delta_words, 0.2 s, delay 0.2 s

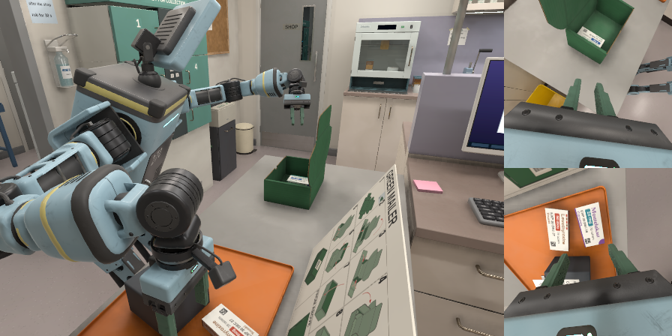R -105 400 338, 0 100 1, -41 1 -91, 73. L 190 325 1238, -2 77 -63, -100 2 6, 26. Base. Camera 506, 0 40 92, 100 1 0

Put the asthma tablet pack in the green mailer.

R left 2 near 7 tipaway 0 L right 0 B500500500
